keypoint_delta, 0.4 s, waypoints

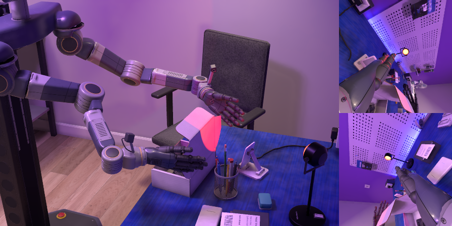R 27 731 1270, 63 -19 75, 76 34 -55, 30, tips 56 104 74, 26 143 97, 4 153 102, -17 146 97, -40 123 85. L 158 731 1515, -27 -19 -94, -88 -34 33, 29, tips 55 -104 74, 27 -144 96, 4 -153 102, -18 -145 98, -40 -123 85. Base. Camera 1722, -1 45 90, 100 2 0

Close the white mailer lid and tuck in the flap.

R485502530503501496496498501t499500501i500500500m500500500r499501499l500500500 L462501498507499496516502498t500500499i500499499m500501501r500500500l500500500 B500500500
